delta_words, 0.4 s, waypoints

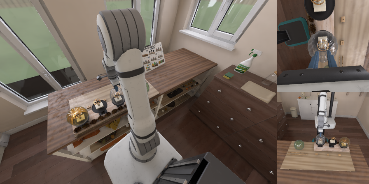R -177 540 502, 0 100 0, -53 0 85, 24. Base. Head -40 49. Camera 791, 0 76 66, 100 0 0

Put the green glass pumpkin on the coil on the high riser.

R up 5 tipaway 0 open 9 B500500500
